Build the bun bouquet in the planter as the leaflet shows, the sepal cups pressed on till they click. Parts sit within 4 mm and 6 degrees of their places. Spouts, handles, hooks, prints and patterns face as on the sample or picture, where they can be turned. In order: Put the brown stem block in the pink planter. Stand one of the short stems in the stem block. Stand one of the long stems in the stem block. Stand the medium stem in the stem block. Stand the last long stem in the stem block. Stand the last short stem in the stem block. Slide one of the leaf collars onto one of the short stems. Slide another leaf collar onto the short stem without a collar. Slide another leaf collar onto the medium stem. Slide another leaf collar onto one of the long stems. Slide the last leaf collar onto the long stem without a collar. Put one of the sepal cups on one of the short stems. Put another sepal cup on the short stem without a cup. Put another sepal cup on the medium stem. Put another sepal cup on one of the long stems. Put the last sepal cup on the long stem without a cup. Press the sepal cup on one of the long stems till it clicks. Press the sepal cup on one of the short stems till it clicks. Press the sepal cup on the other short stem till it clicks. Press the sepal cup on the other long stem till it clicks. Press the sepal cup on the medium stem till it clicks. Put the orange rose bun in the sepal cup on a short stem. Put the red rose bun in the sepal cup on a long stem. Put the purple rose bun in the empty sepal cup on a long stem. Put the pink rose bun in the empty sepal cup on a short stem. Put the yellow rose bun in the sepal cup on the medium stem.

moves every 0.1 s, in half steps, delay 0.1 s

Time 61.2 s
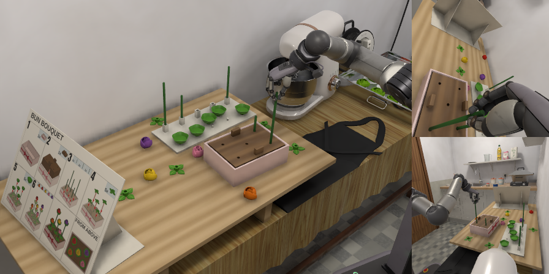C537 R558703575500600500400500503000t512533604i520546605m505544605r492535551e623693628

R502544502
R502554504498500500500
R502554504
R502546504
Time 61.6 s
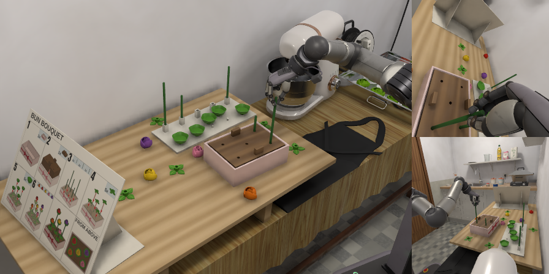C537 R558710576500600499400500503000t512533604i520546605m505544605r492535551e626697629

R502534504
R500522502
R500512500
hold
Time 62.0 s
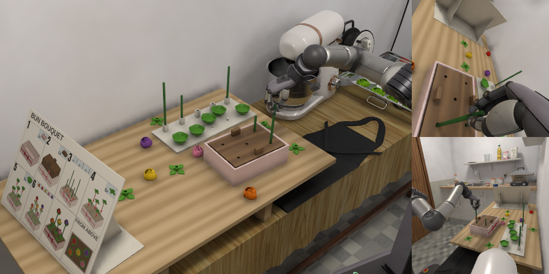C537 R558716577500600499400500503000t512533604i520546605m505544605r492535551e629699630

hold
hold
Rt501502499i500498499
R502496498t500501500i500499500m500499500
R502494498t500499500i500501500m500501500
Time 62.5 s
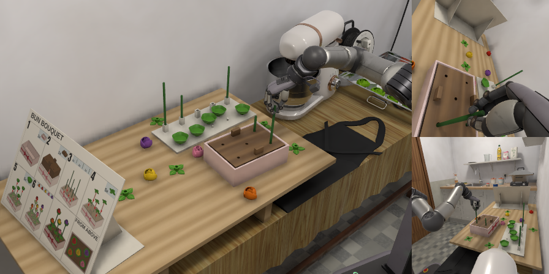C537 R558716577500600499400500503000t512532604i520546605m505544605r492535551e629699630

R500490498t500498500i500502500m500502500
R500478498t500497500i500504500m500504500
R500464500t500495500i500505500m500505500
R498454506t500488500i500513500m500515500r500500502
